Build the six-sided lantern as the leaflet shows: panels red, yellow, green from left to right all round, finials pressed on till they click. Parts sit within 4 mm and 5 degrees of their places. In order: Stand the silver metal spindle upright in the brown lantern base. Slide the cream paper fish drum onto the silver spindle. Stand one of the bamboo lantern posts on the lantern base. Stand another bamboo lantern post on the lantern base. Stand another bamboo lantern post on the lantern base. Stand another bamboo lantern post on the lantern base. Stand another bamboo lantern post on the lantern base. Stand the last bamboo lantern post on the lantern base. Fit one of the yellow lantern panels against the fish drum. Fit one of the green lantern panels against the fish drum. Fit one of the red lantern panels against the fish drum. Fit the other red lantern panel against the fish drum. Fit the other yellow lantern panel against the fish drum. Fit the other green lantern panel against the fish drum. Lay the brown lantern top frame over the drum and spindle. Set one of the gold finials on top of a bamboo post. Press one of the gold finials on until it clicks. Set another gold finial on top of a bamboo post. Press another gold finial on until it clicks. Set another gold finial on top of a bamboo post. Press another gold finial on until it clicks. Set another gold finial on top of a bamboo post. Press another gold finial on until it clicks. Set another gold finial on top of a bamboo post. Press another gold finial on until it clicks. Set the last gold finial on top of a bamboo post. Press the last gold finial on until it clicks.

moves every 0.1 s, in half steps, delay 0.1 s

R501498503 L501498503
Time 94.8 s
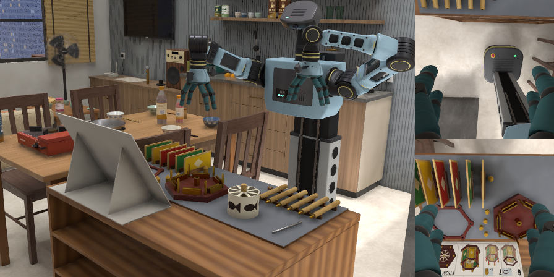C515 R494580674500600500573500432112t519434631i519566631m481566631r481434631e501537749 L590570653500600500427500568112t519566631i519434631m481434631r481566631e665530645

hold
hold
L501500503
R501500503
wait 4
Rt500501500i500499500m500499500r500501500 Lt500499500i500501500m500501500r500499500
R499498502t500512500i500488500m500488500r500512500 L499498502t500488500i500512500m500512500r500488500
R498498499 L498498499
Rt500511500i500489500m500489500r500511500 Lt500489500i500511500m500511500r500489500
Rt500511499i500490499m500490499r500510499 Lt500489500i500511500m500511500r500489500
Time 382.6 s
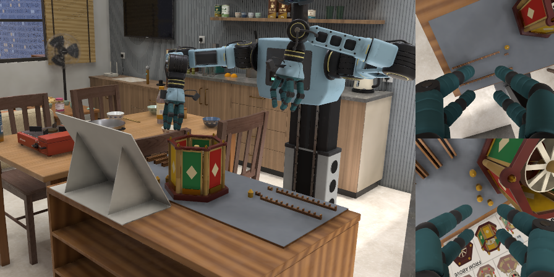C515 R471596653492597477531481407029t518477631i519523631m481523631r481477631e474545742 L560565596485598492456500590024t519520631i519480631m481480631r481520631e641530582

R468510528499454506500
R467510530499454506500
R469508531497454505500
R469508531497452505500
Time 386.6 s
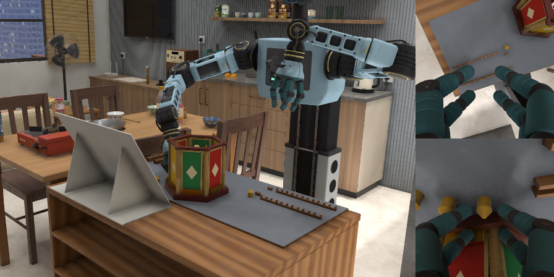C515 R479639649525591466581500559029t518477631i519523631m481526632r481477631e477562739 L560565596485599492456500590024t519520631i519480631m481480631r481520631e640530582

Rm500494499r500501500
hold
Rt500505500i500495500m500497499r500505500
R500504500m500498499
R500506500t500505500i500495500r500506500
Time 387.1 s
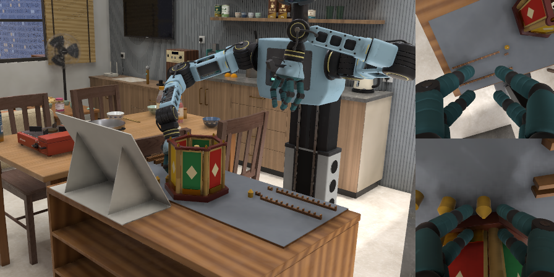C515 R480640649525590466581500559025t518480631i519521631m481526632r481477631e477562739 L560565596485598492456500590024t519520631i519480631m481480631r481520631e640530582

Rt500505500i500495500m500499500r500506500
Rt500505500i500495500r500506500
Rt500505500i500495500m500499500
Rt500499500i500500499r500507500
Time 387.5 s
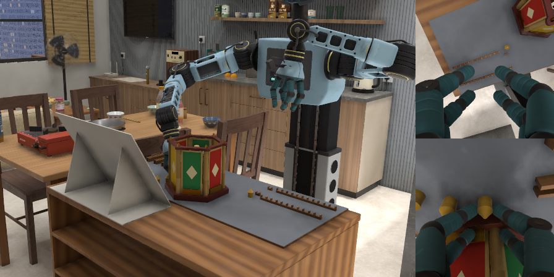C515 R479640649525590465581500559016t518485631i519517631m481527632r481479632e477562739 L560565596485598492456500590024t519520631i519480631m481480631r481520631e640530582

Ri500500499r500507499
R504496502r500507499
R504480502r500508499
R499454506506500505500
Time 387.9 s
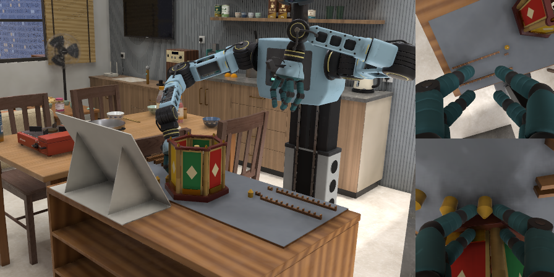C515 R479639649525590465581500559017t518483631i519517631m481528632r481480632e477562739 L560565596485599492456500590024t519520631i519480631m481480631r481520631e640530582

R494424512512502511500r500508499
R486404522520504519500t500501500r500507499
R478394529526506524500r500506500e487446507
R471390535529506531500r500505500
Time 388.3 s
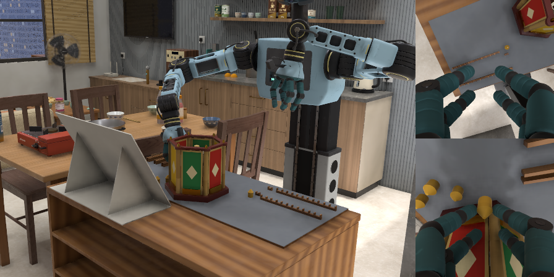C515 R478627652518594472582502558017t518484631i519517631m481526632r481489631e476557741 L560565596485598492456500590024t519520631i519480631m481480631r481520631e641530582

R469386538531506531500r500505500
R468382540533506532500t500503499i500497499m500496499r500502499
R469376538534506531500t500506498i500492498m500491498r500506497
R477378528530506524500t500509497i500488496m500486496r500510494
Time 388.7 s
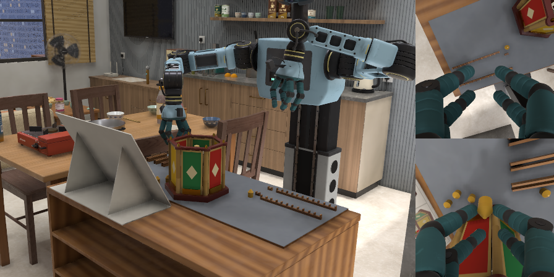C515 R472609658500599488583507556016t518485631i519517631m481525631r481494631e475549741 L560565596485599492456500590024t519520631i519480631m481480631r481520631e640530582

R484384514529504514500t500508497i500487495m500488496
R495408493522502500500t500509497i500487495m500491497r500507496
R509438469514500485500
R521466450505498473500i500487495m500496499r500504499e499492436
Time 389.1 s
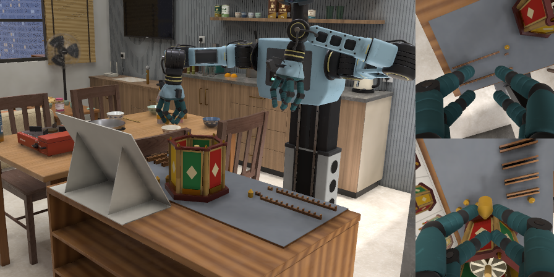C515 R469591660493600503583504555013t518486631i519516630m481514628r481501627e473542736 L560565596485598492456500590024t519520631i519480631m481480631r481520631e640530582

R529488438497496462500e501502436
R531496430491496460500e504506435
R534498425488496458500
R534498416486496461500
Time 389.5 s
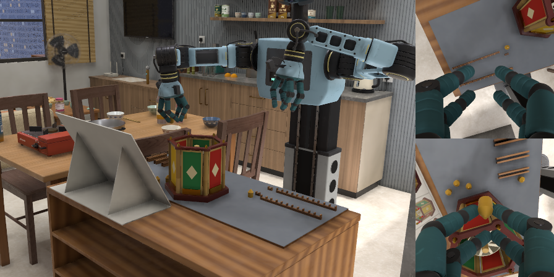C515 R474589649515599502581487557013t518486631i519516630m481515629r481502627e473542725 L560565596485599492456500590024t519520631i519480631m481480631r481520631e640530582

R532500406481498468500
R526502401478500478500
R522504399475502487500
R518506404473504495500
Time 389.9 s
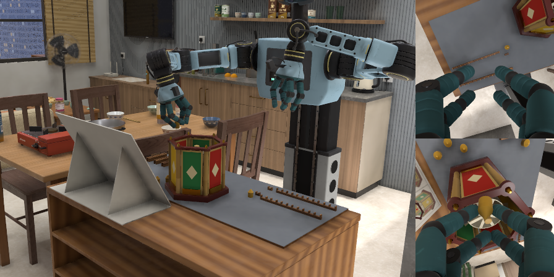C515 R479589633532594492577478560013t518486631i519516630m481515629r481502627e475545713 L560565596485599492456500590024t519520631i519480631m481480631r481520631e640530582

R515506409474506503500
R511506412473506509500
R508506414472506511500e517500462
R506504422474506511500
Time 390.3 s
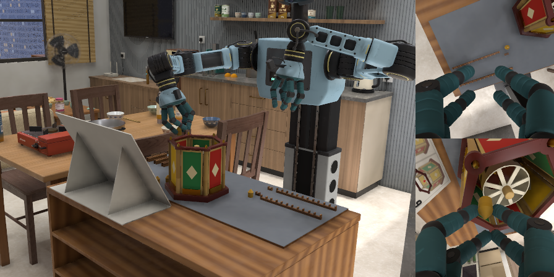C515 R481590616531593479578487561013t518486631i519516630m481515629r481502627e479547704 L560565596485598492456500590024t519520631i519480631m481480631r481520631e641530582

R504502435478506512500
R503500454484506510500
hold
hold
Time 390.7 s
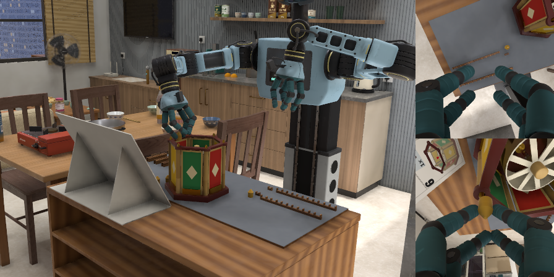C515 R482591605526591468580498559013t518486631i519516630m481515629r481502627e481546699 L560565596485598492456500590024t519520631i519480631m481480631r481520631e641530582

hold
R501498503
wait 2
R499496502
R499494502
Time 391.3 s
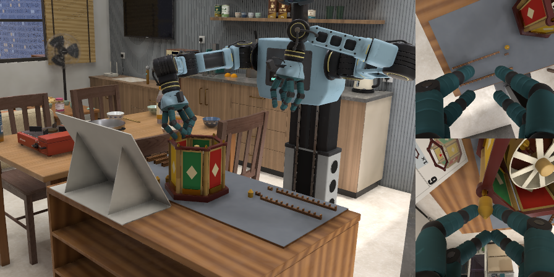C515 R482590604525591466581500559013t518486631i519516630m481515629r481502627e481547699 L560565596485598492456500590024t519520631i519480631m481480631r481520631e641530582

R499494502
hold
R501502503
R501510503
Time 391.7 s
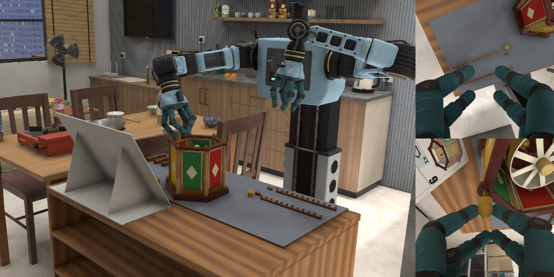C515 R482590604525591466581500559013t518486631i519516630m481515629r481502627e481546698 L560565596485598492456500590024t519520631i519480631m481480631r481520631e641530582

R501516503
R501518503
R501516503
R501514503
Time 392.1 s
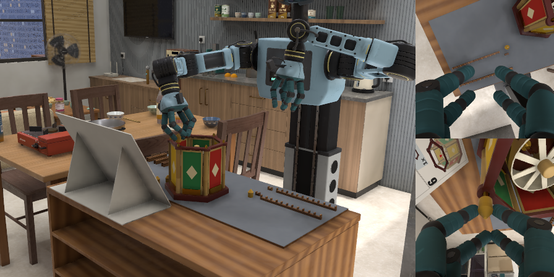C515 R482592604525591466581500559013t518486631i519516630m481515629r481502627e482547698 L560565596485598492456500590024t519520631i519480631m481480631r481520631e641530582

hold
R501504503
hold
hold
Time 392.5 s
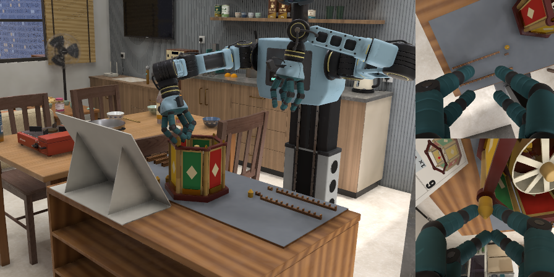C515 R482594604525591466581500559013t518486631i519516630m481515629r481502627e482548698 L560565596485598492456500590024t519520631i519480631m481480631r481520631e641530582

hold
R501500503t500504499i500493498m500498499r500502499
R501502503t500499500i500499500m500501500r500501500
Rt500498500i500502500m500502500r500498500
R501500503t500496500i500504500m500504500r500495500
R501488503502500501500t500495500i500506500m500505501r500486502
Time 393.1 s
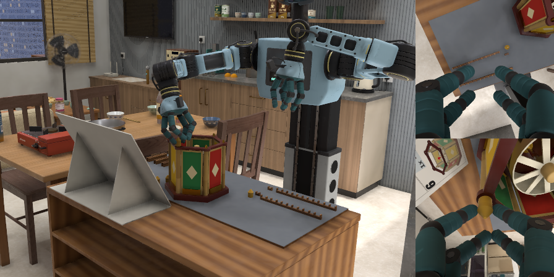C515 R482595604525591466581500559017t518484631i519517631m481517629r481501627e482548698 L560565596485598492456500590024t519520631i519480631m481480631r481520631e641530582

R501478503503500504500t500495500i500506500m500503502r500482503
R504476502511500510500i500502500r500484503
R504484500520500514500r500489502
R507490499528500521500m500501501r500494501
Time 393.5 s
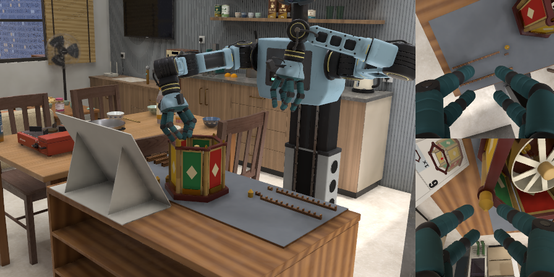C515 R481592604522593469581500559027t518479631i519522631m481520630r481484630e482547697 L560565596485599492456500590024t519520631i519480631m481480631r481520631e641530582

R506492496533500523500i500499500
R506492496534500526500r500498500
R505492498534500526500
R506492501528500523500
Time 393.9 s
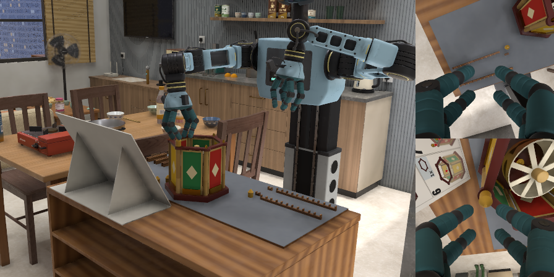C515 R482591604510599487581500559026t518479631i519521631m481521631r481480631e488542688 L560565596485599492456500590024t519520631i519480631m481480631r481520631e641530582

R504494502520500517500
R503496504512500511500
hold
hold
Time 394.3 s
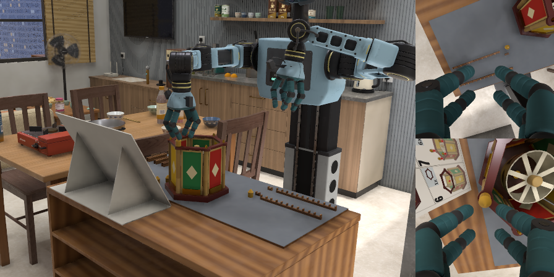C515 R482590603500600499581500559026t518479631i519521631m481521631r481479631e495539680 L560565596485598492456500590024t519520631i519480631m481480631r481520631e641530582

hold
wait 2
R502502505t500505500i500495500m500495500r500504500
R499504506
Rt500505500m500495500r500504500
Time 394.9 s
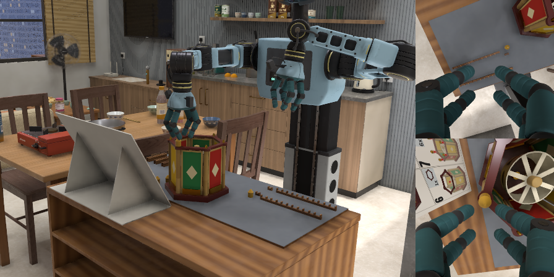C515 R482590604500600500581500559022t518481631i519519631m481519631r481481631e495539680 L560565596485598492456500590024t519520631i519480631m481480631r481520631e641530582

Rt500505500i500495500m500495500r500504500
Rt500505500i500496500m500495500r500504500
Rt500505500i500496500m500495500r500504500
Rt500505500i500495500m500495500r500504500
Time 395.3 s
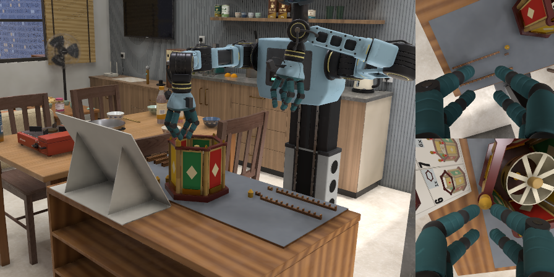C515 R482591604500600500581500559010t518487631i519514631m481513631r481485631e495539680 L560565596485598492456500590024t519520631i519480631m481480631r481520631e641530582

R502500505t500505500m500495500r500504500
R502506505t500505500i500495500m500495500r500504500
R502514505t500505500i500495500m500495500r500504500
R500518504i500495500m500496500r500504500
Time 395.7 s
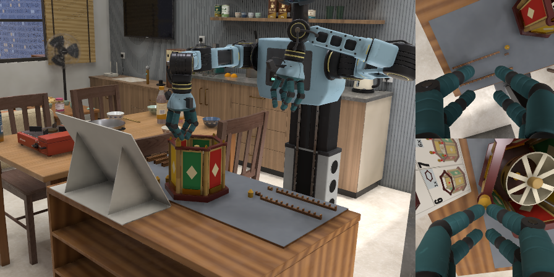C515 R482591604500600500581500559000t518493631i519509631m481508631r481490631e495539680 L560565596485598492456500590024t519520631i519480631m481480631r481520631e641530582

R501520503i500495500m500497500r500504500
R501520503t501500500i500501500r500505500
R501524503t500506497i500491496m500491495r500508496
R498522504501500498500
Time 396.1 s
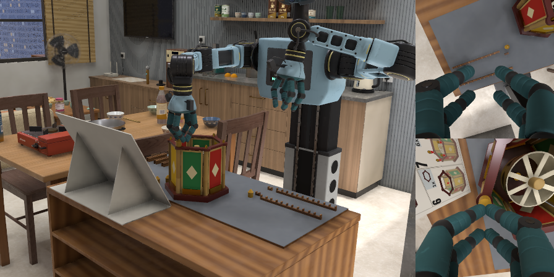C515 R483593604499600500581501559000t519495631i519508631m481506632r481493632e495540680 L561565596484598492456500590024t519520631i519480631m481480631r481520631e641530582

R498520504
Rm500492496
hold
hold
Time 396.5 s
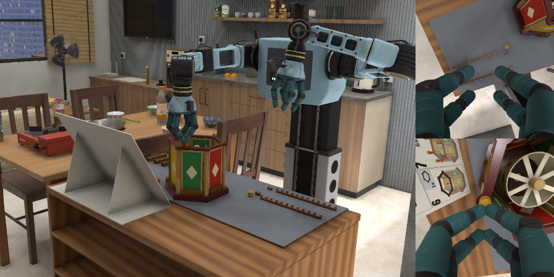C515 R482593604499600501581500559000t519495630i519508631m481505631r481493630e496540679 L561565596484598492456500590024t519520631i519480631m481480631r481520631e640530582

R498502504t500503499i500496498m500496498r500503498
R498486504t500500501i500500501m500501500r500500501
R496468503t500498500i500502500m500502500r500498500
R492456507498502499500t500496500i500504500m500504500r500496500
R478458518496508503500t500489500i500510500m500511500r500490500e486478515
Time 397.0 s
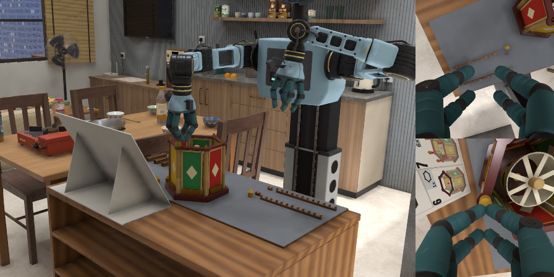C515 R482592604500600501581500559000t518494631i519508631m481506631r481491631e496539679 L560565596485599492456500590024t519520631i519480631m481480631r481520631e640530582

R457470527496514504500t500485500i500513500m500515500r500487500e477482524
R427492542494522508500e463490537
R403510550491528509500t500493500m500508500
R388522557490532511500
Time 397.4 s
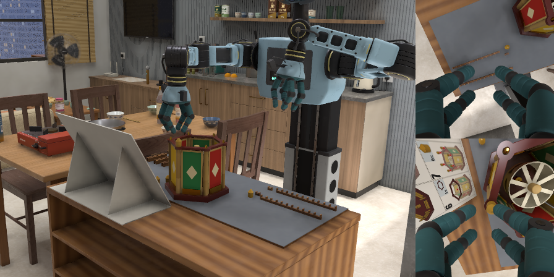C515 R476586607497600498585503553023t518480631i519520631m481519631r481480631e492536683 L561565596484598492456500590024t519520631i519480631m481480631r481520631e641530582

R384524560490532511500
R387526564490532511500
R390530567488532510500
R403544572486532506500
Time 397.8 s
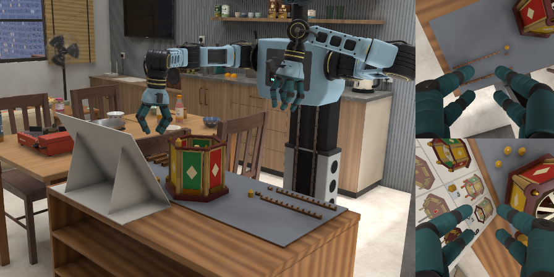C515 R456590616491599494593511536028t518478631i519522631m481522631r481478631e484538693 L560565596485598492456500590024t519520631i519480631m481480631r481520631e641530582

R422560575483528503500
R457580572480520499500e465538592
R494594569477510493500e469542601
R535598558476500486500
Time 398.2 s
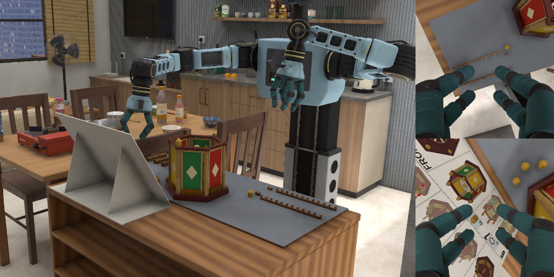C515 R442600628487598487597516519028t518478631i519522631m481522631r481478631e477543707 L560565596484598492456500590024t519520631i519480631m481480631r481520631e641530582

R565598549476494481500
R583592540477488479500
R591590537479486480500
R592586535479486480500
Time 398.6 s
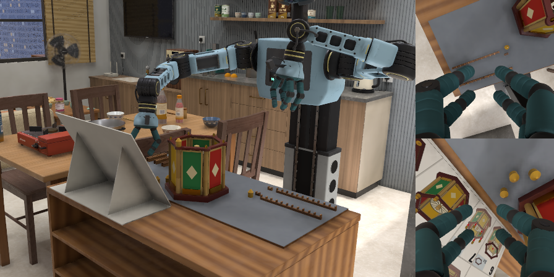C515 R450616636495596473598510519028t518478631i519522631m481522631r481478631e474551724 L560565596485598492456500590024t519520631i519480631m481480631r481520631e641530582

R588580534480486481500
R575564529484488483500
R556546522487490487500
R533526515
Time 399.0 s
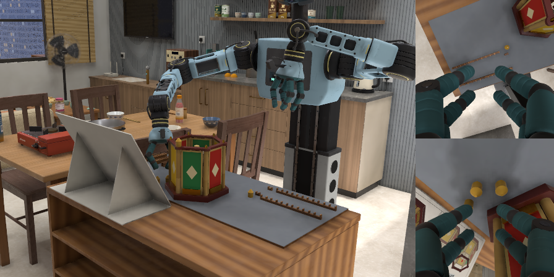C515 R465630641508592463597502525028t518478631i519522631m481522631r481478631e476557734 L560565596485599492456500590024t519520631i519480631m481480631r481520631e641530582

hold
hold
hold
hold
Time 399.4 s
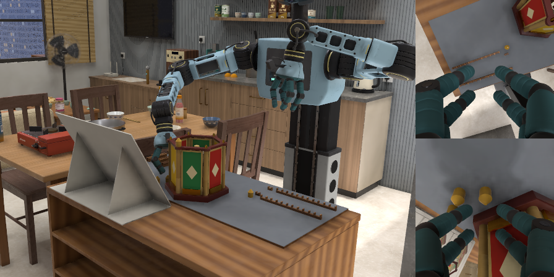C515 R469633643512591459596500528028t518478631i519522631m481522631r481478631e476559737 L560565596485599492456500590024t519520631i519480631m481480631r481520631e640530582

hold
hold
R503498499
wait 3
R504512500
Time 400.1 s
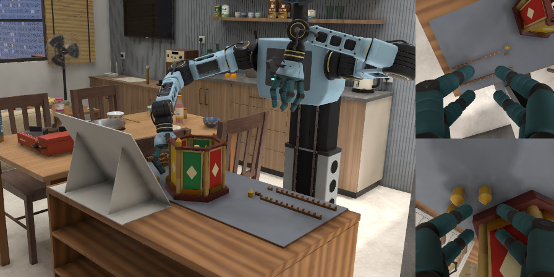C515 R469633643512591460596500528028t518478631i519522631m481522631r481478631e476559736 L560565596485599492456500590024t519520631i519480631m481480631r481520631e640530582

R504526500
R504534500e503512486
R502534501e502508487
R502526501
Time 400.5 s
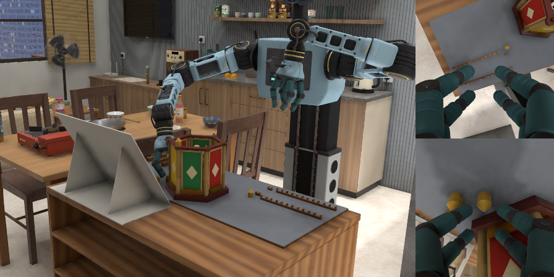C515 R469637643512591460596500528028t518478631i519522631m481521630r481478631e477560735 L560565596485598492456500590024t519520631i519480631m481480631r481520631e640530582

Rm500502501
Rm500502501
hold
Rm500503501
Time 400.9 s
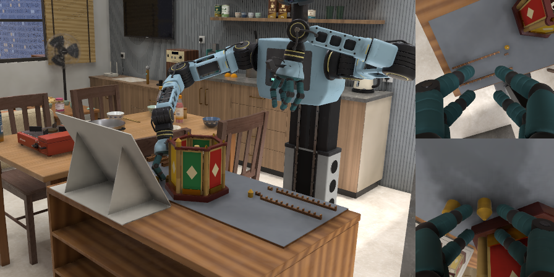C515 R469640643512591459596500528028t518478631i519522631m481521631r481478631e477561735 L560565596485598492456500590024t519520631i519480631m481480631r481520631e640530582

hold
Rt500504500i500495500m500497501r500504500
R502504501
Rt500504500i500495500m500496500r500504500
Rt500504500i500495500m500495500r500504500
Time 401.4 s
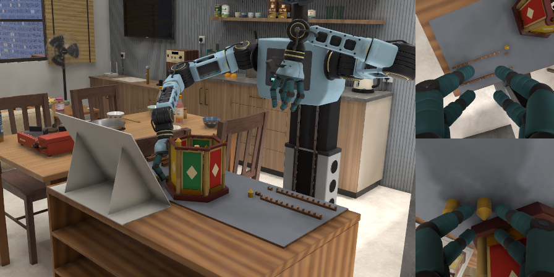C515 R469640643512591459596500528022t518480631i519519631m481520631r481480631e477561735 L560565596485598492456500590024t519520631i519480631m481480631r481520631e640530582

Rt500504500i500495500m500495500r500504500
Rt500504500i500495500r500504500
Rt500499500i500501500m500495500r500504500
Ri500501500m500494500r500504501
